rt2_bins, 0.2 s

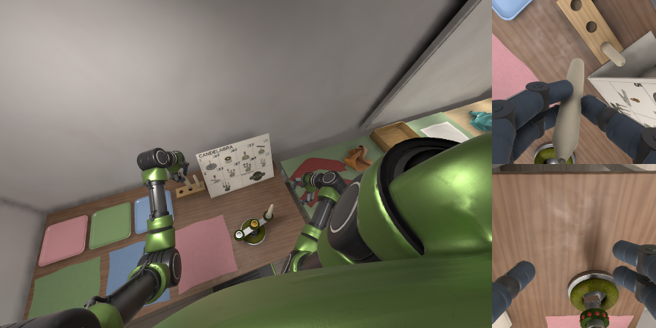R 331 -391 199, -1 21 -98, -100 -8 0, 63, tips 0 -41 145, 12 39 147, -12 40 147. L 574 117 293, -2 3 -100, 72 -69 -3, 6, tips 0 13 145, 12 -9 146, -12 -12 146. Base. Head -20 58. Camera 98 -24 1039, 50 -18 -85, -34 -94 0

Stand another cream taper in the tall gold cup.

0 128 128 128 128 128 128 126 128 128 128 128 128 128 128 128 128 108 115 144 128 126 114 255 128 128 128 128 128 128 128 128 128 128 128 128 128 128
